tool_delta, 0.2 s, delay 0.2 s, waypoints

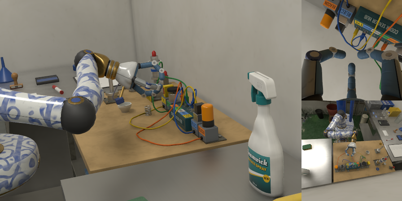R 0 385 1500, 92 39 -3, 3 1 100, 30, tips 0 -23 133, 19 12 133, -20 11 133. Base. Camera 535, -3 28 96, 100 9 0

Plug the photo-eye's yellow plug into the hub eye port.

R477499463500511500509t500494500i506503500m494504500 B500500500
